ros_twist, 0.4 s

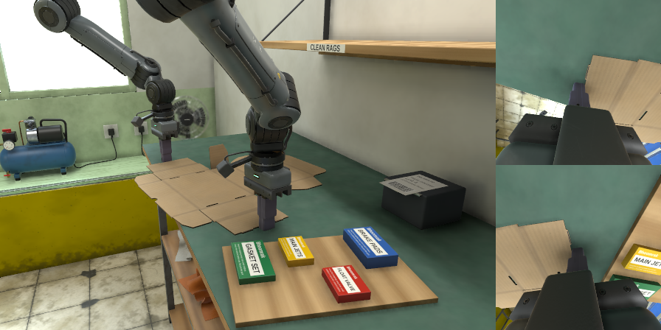R 251 -277 12, 0 0 -100, -1 -100 0, 0. L 256 258 12, 0 0 -100, -1 -100 0, 0. Base. Camera -169 -836 378, 53 79 -32, 83 -56 -1

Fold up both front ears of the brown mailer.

right_twist: {linear: {x: -0.001, y: 0.015, z: 0.020}, angular: {x: 0.00, y: 0.00, z: 0.00}}
right_gripper: {position: 0.000}
left_twist: {linear: {x: -0.001, y: -0.014, z: 0.022}, angular: {x: 0.00, y: 0.00, z: 0.00}}
left_gripper: {position: 0.000}
cmd_vel: {linear: {x: 0.000, y: 0.000}, angular: {z: 0.000}}
